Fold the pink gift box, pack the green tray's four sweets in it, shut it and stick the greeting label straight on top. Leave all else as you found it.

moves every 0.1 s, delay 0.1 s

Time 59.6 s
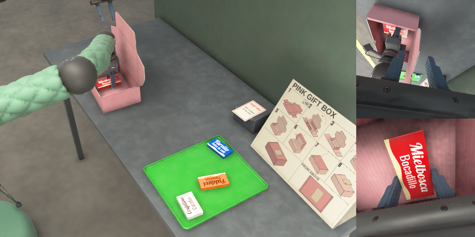C541 R419764612500600500453500588054e419667491 L417707654524586455588500547040e280685690

hold
hold
hold
R499491498
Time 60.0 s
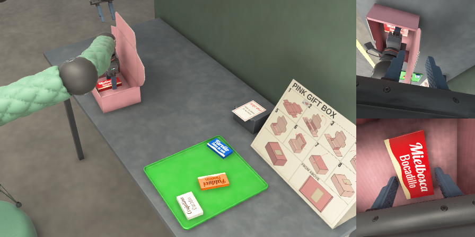C541 R419765612500600500454500589069e419668492 L417707654524586455588500547040e280685690

R498478498
R498460497e496486499
R497442494e494477495
R502437482e496475483
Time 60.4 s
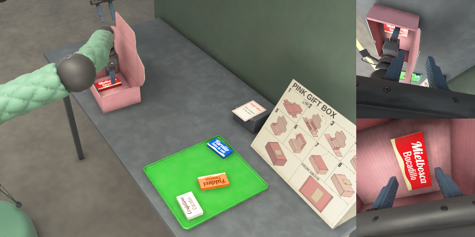C541 R419755612500600500454500589069e418664490 L417708654524586455588500547040e280685690

R509447465e501481468
R518464448500502500500e505489454
R524482438500506500500e507497447
R526495434500511500500e506501445
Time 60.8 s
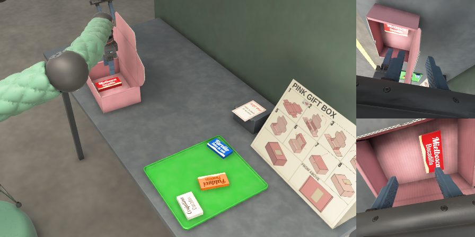C541 R423736596500600500456500590069e418653475 L417707654524586455588500547040e280685690

R526498434500516500500e504502446
R526498434500519500500e502504446
R525497435500520501500e499504448
R526498435499520501500e497505450
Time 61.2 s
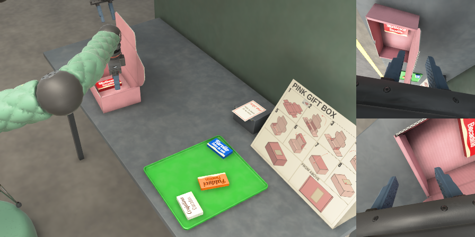C541 R436735566500600501481499598069e418652443 L417707654524586455588500547040e280685690

R528498435499520500500e495506451
R531499435499520500500e495509453
R533500436500520500500e493510454
R534501439500520500500e493511459
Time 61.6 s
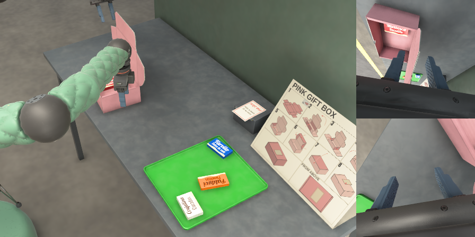C541 R446735543499600500506500600069e415653425 L417707654524586455588500547040e280685690

R536501439500520500500e492511462
R537500439499520500500
R536501440499520500500e494521466
R536502440500520499500e495529466
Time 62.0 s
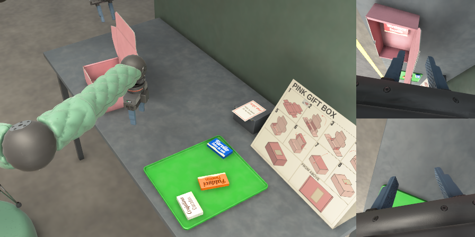C541 R461736519499600500534500594069e411656406 L417707654524586455588500547040e280685690

R536502440500520499500
R536501440500520500500
R536500440499520500500e493512480
R536501440499520500500e494514482
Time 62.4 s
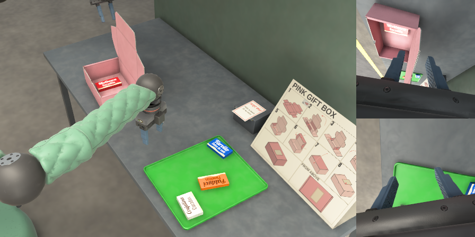C541 R477737494499600501559499581069e406666390 L417707654524586456588500547040e280685690

R536500440499520499500e496521483
R535501442500520499500e497521486
R536502440500521500500e498514491
R534507443500519500500e500510496
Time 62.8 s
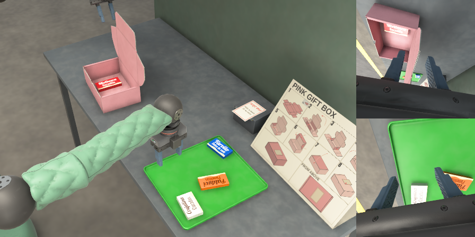C541 R492739469500600501580500560069e402673379 L417707654524586456588500547040e280685690

R532518445499517499500e502513498
R526526453499512499500e504513501
R518526466
R510517480
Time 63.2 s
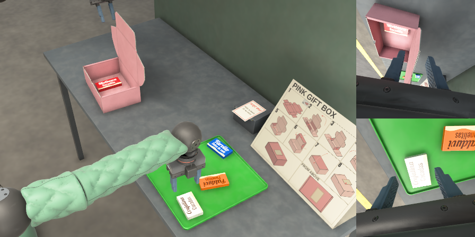C541 R504747448500600501591500542069e400678375 L417707654524586456588500547040e280685690

R503507492
hold
hold
R499498500
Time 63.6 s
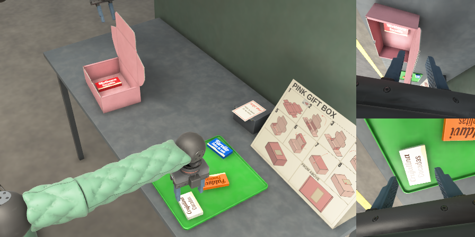C541 R506751444500600500591500542069e400680374 L417707654524586456588500547040e280685690

R499498500500501500500
R499500500500501500497
R500510500
R500521500
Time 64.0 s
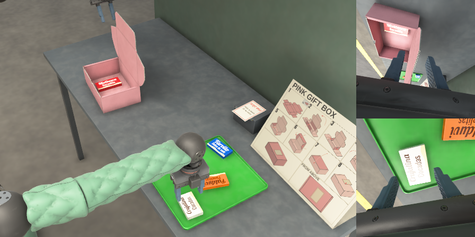C541 R507751444500600500591500541066e400680374 L417707654524586456588500547040e280685690

R500528500
R499528500
R499521500
R499511500500500500497e508501511
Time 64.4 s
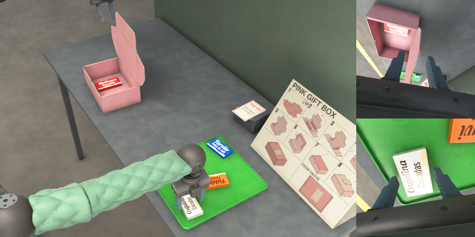C541 R507763444500600500591500541066e401684375 L417707654524586456588500547040e280685690

R498503501e507500510
Re506499509
R498498500499500500497
hold
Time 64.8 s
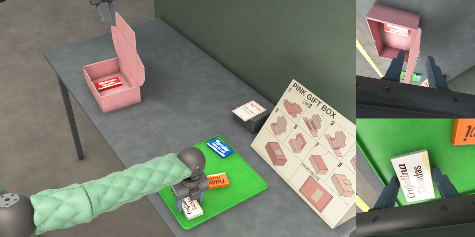C541 R507765444500600500591500541060e402684376 L417707654524586456588500547040e280685690

R499498500500500499497
hold
R499497500500500500497
hold
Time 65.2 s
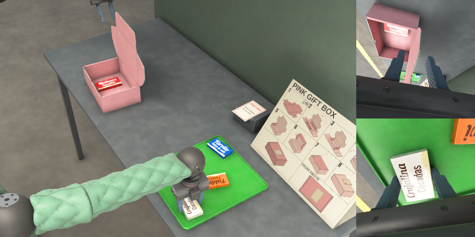C541 R507765444500600500591500541055e402684376 L417707654524586456588500547040e280685690

R499498501500500500497
hold
hold
R498495500
R498484500
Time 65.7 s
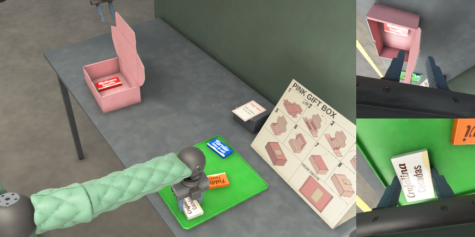C541 R507765444500600500591500541054e402684376 L417707654524586456588500547040e280685690

R499470500
R498452502
R495440506500499500500
R487444521500493500500e504482511
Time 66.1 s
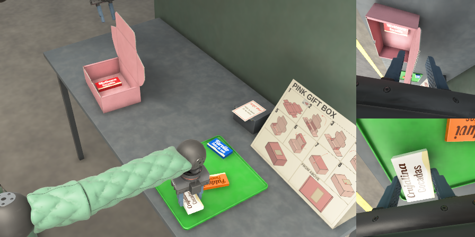C541 R507755444500600500591500541054e401682375 L417707654524586456588500547040e280685690

R478457537500486500500e507482515
R472477551499481500500e509486518
R469491556500479500500e513492521
R467498559500478500500e514494523
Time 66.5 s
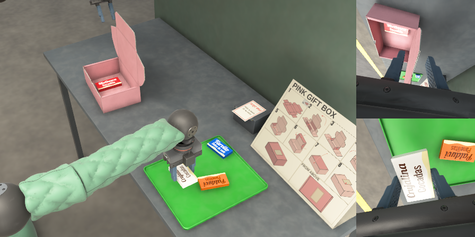C541 R500738457500600500583500556054e401675377 L417707654524586456588500547040e280685690

R467499557500478500500e515494525
R466498558500478500500e517493529
R465498560500478501500e518493532
R466499559500478501500e518493534
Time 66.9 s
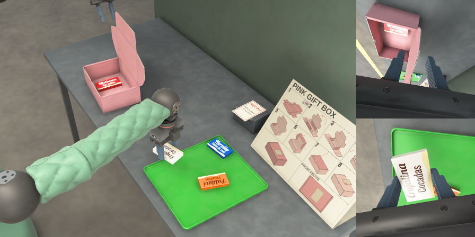C541 R487738481501600500561500579054e404672384 L417707654524586456588500547040e280685690

R467499559501477500500e518493536
R467499558501477500500e518494538
R466498559500478500500e518493541
R466498559500478500500e518493544
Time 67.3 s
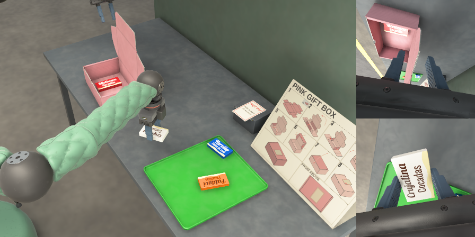C541 R474738505500600500533500594054e410668395 L417707654524586456588500547040e280685690

R466498559500478500500e518495546
R467500557500478501500e517498547
R468499557501478501500e516498549
R468499558501478500500e515499551
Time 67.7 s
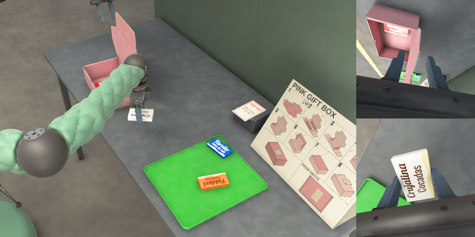C541 R460738529500600499502501600054e416665411 L417707654524586456588500547040e280685690

R467498558501478500500e514499554
R466499558500478500500e512500556
R468499556500479500500e510501556
R467499558500483500500e508501558
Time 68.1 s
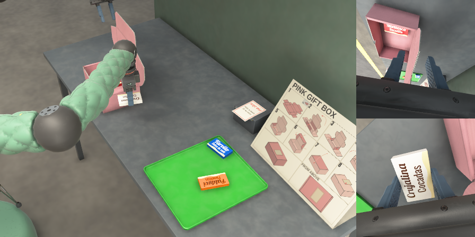C541 R447739553500600500472500596054e420663430 L417707654524586455588500547040e280685690

R467498558501488500500e506501560
R468498556e503501559
R469499554e501503559
R474499544500500500500e500505551
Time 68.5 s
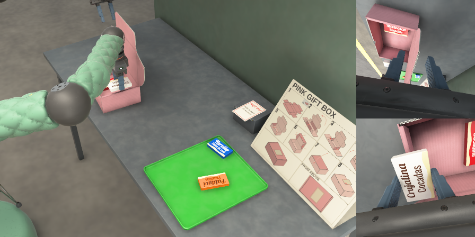C541 R434739577500600500454500589054e422661453 L417708654524586455588500547040e280685690

R481499532e499505539
R491498515
R496498504
hold
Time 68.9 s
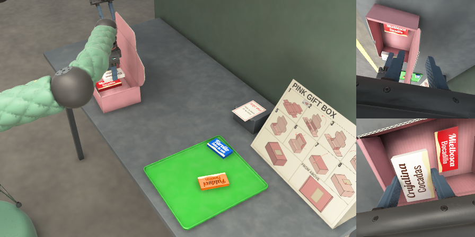C541 R426739592500600499454501589054e421661467 L417708654524586455588500547040e280685690

hold
R500507498
R500516499
R501527498
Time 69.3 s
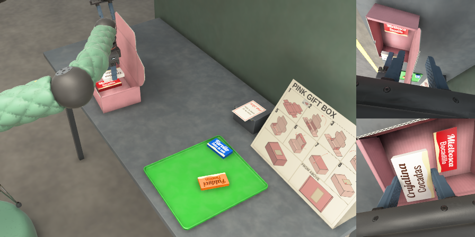C541 R426741592500600500454500589054e422663467 L417707654524586455588500547040e280685690

R501533499
R500539498e506524509
R499537498e505522511
R499529498e504520510
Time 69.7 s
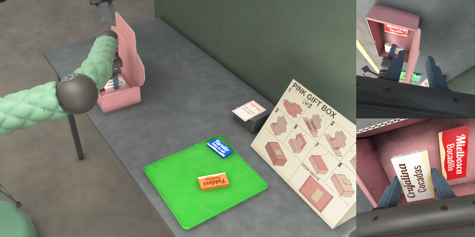C541 R426754592500600500454500589054e424668468 L417708654524586455588500547040e280685690

R499521499e503517509
R499514499e502513508
R499509499500500500515
R499504499
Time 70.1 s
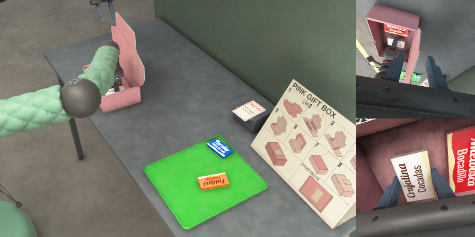C541 R426764592500600500454500589054e425672470 L417707654524586455588500547040e280685690

hold
R500498499
R500496499
R499484498
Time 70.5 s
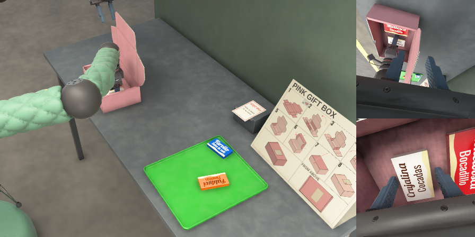C541 R426765592500600500454500589069e425673470 L417707654524586455588500547040e280685690

R498469498
R497449495e496482495
R499438490e494475490
R507440474e495477475
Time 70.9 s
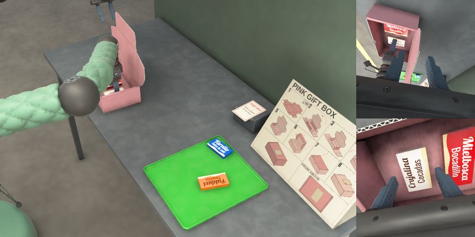C541 R425755591500600500454500589069e424668468 L417708654524586455588500547040e280685690

R515455457500500500497e498488461
R523475442500501500500e500498450
R528489436500502500500e499503446
R531496435500503500497e498508447
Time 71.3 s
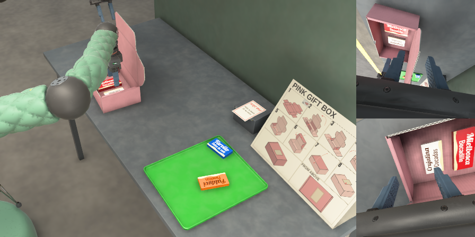C541 R431736576500600500455500589066e422660451 L417707654524586455588500547040e280685690

R532498436500504500500e497511449
R535499440500504500500e496512455
R540499442499504500500e496514461
R546500446499504500500e496515467
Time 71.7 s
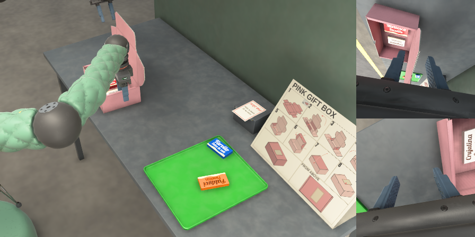C541 R446735548500600501460499591063e419663422 L417707654524586455588500547040e280685690

R550501449500504500500e497514474
R551502451500503500500e497512479
R551501452500503500500e498513483
R552501452499504499500e499513487
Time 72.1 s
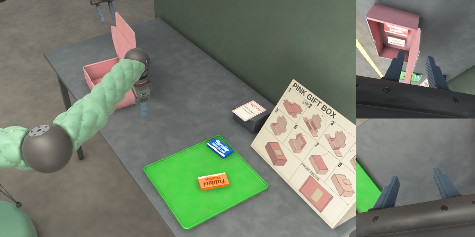C541 R464736530500600501464499593063e417667412 L417707654524586455588500547040e280685690

R551501453499504499500e500512491
R551502453500504500500e501511495
R552502452500504500500e502512498
R552502452500504499500e503511501
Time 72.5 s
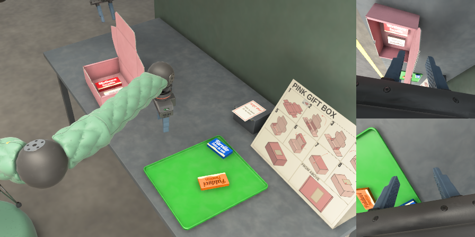C541 R488737508499600500470499595063e415672403 L417707654524586456588500547040e280685690

R552501452500504499500e505511505
R551500453500503499500e507510510
R551502452499503499500e508510514
R547513454499504499500
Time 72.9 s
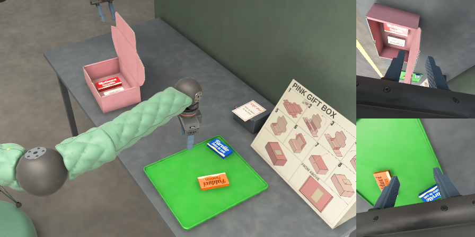C541 R508738490499600501474499597063e415674402 L417707654524586456588500547040e280685690

R542523457
R530527467500502499500
R520523477
R509513489
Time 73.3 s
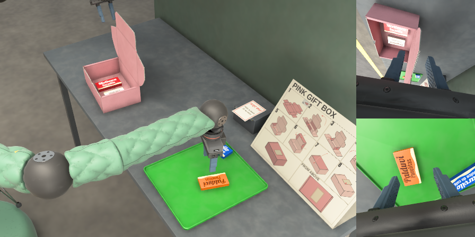C541 R525747473499600500478500598063e417680404 L417707654524586456588500547040e280685690

hold
R498497501
hold
hold
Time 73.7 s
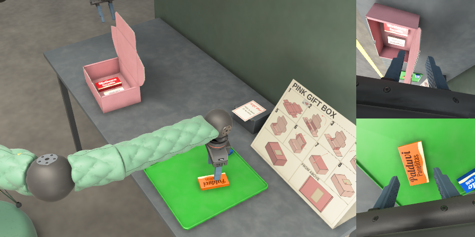C541 R528750470500600500478500598063e418682404 L417707654524586456588500547040e280685690

hold
R498498502
hold
hold
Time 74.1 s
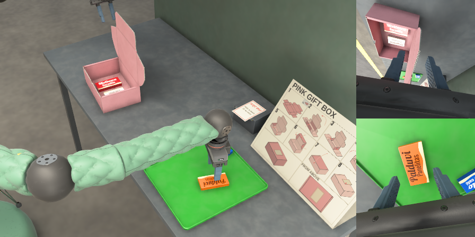C541 R528751470500600500478500598063e418682404 L417707654524586456588500547040e280685690

hold
hold
R499510500500499500497
R499523500
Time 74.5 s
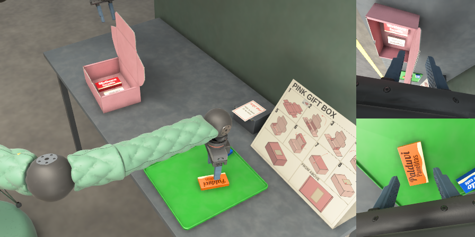C541 R527751470500600500478500598063e418682405 L417707654524586456588500547040e280685690

R499530499e508514514
R498527500
R498520500
R498512500500500500497
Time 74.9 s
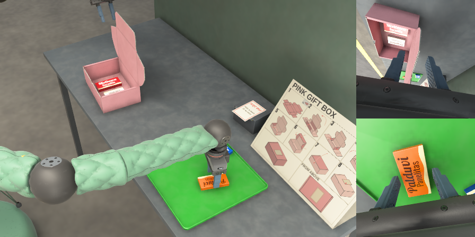C541 R527763470500600500477500597060e418686405 L417707654524586456588500547040e280685690

R499503500
R498500500499500500497
R498498500
R498498500500500500497
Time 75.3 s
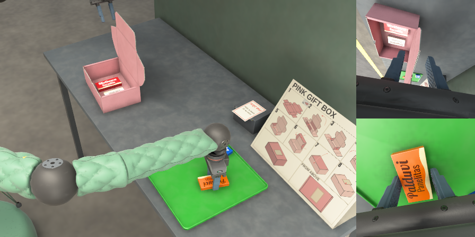C541 R527765470500600500477500597054e419688405 L417707654524586456588500547040e280685690

hold
R499498500500500500497
hold
R499497501500500500497
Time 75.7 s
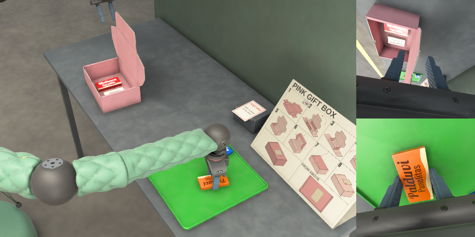C541 R527765470500600500477500597050e419688405 L417707654524586456588500547040e280685690

hold
R498495500
R498484500500500500497
R498468500
R496448503
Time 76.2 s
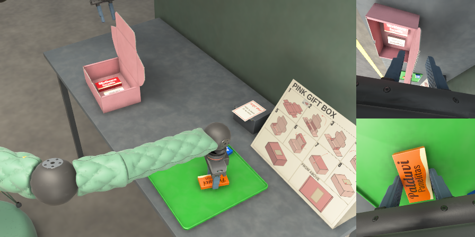C541 R527764470499600500477500597049e419687405 L417707654524586456588500547040e280685690

R491436507e500478509
R477443520500498500500e499479506
R463458534500497500500e498483503
R453479544499497500500e499488504
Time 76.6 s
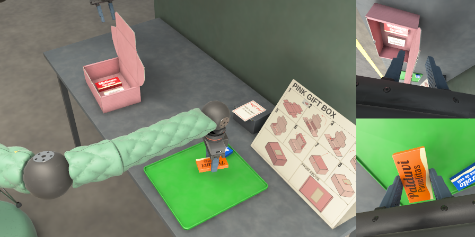C541 R521740475500600500476500597049e415676402 L417707654524586456588500547040e280685691

R449491547500497500500
R447497549500497500500
R445498549500497501500e503496510
R446497549500496501500e505494515
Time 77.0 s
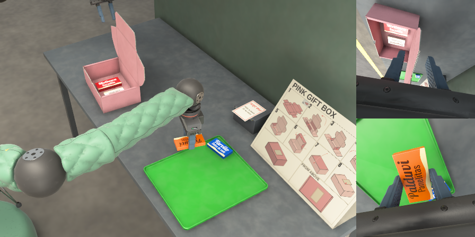C541 R504737492500600500472500596049e414674401 L417707654524586456588500547040e280685690

R445496550500496501500e506494518
R447497549500497500500e507494521
R446498550501497500500e508494524
R446497550501496501500e509495527
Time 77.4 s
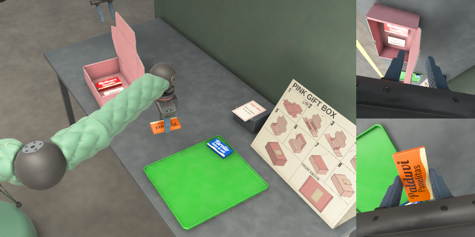C541 R482736512500600499468501595049e415670404 L417707654524586456588500547040e280685690

R446497550500496501500e510494532
R446497550500497500500e510493535
R447497549500497500500e510494537
R449497551501496501500e510494542
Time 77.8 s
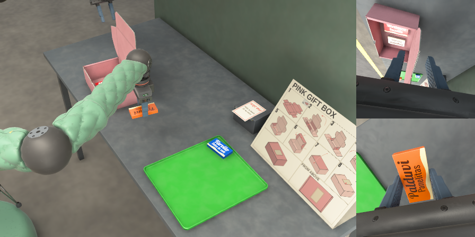C541 R461735532500600499463501593049e417666413 L417707654524586455588500547040e280685690

R453499554501496501500e511495549
R458500558500497500500e511496556
R464501560500497500500e510497561
R467502563501496500500e508499566
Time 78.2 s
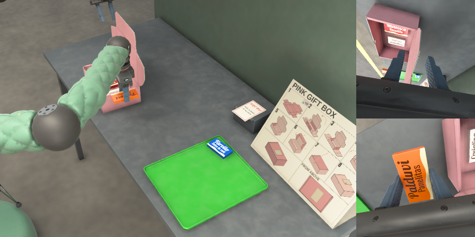C541 R442735554500600499458501591049e420662430 L417707654524586455588500547040e280685690

R471503563501496500500e505501567
R471503563e503504569
R471502563e500505569
R470502564501499500500e497506571
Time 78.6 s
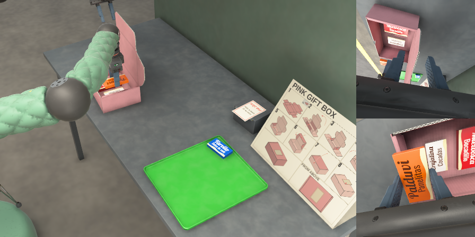C541 R429737581500600499454501589049e422660456 L417708654524586455588500547040e280685690

R471502561e494508569
R477502550e493509557
R483501536e494509544
R491499518
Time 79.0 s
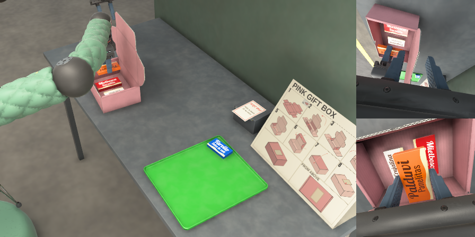C541 R418739606500600499453501588049e419660480 L417708654524586455588500547040e280685690

hold
hold
hold
hold
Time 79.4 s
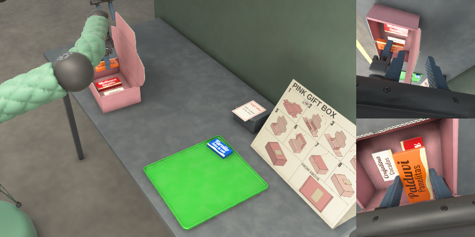C541 R416739611500600500453500588049e418660485 L417707654524586455588500547040e280685690

hold
hold
R500498498
hold
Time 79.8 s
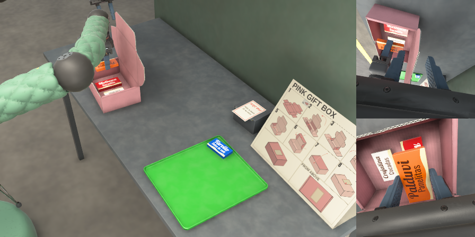C541 R416739611500600500453500588049e418660485 L417708654524586455588500547040e280685690

R500498498
hold
hold
R500508499
R499520499
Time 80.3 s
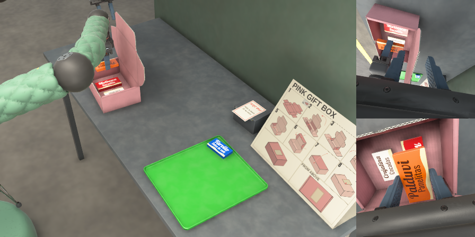C541 R416739611500600500453500588049e418660485 L417707654524586455588500547040e280685690

R499535499
R499541499e504525513
R500538498
R499527499
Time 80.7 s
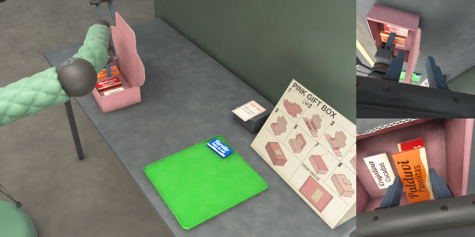C541 R416754611500600500453500588049e420668487 L417708654524586455588500547040e280685690

R499516498
R499511498500500500515
hold
hold
